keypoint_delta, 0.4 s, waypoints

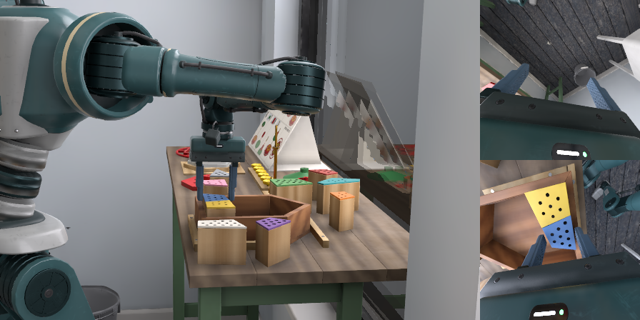R -45 376 1483, -2 100 -3, -99 -3 -14, 55. L -538 200 1912, 0 100 0, -71 0 70, 110. Base. Camera 1305, 0 20 98, 100 -1 0

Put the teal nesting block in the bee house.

R500470500 B500500500
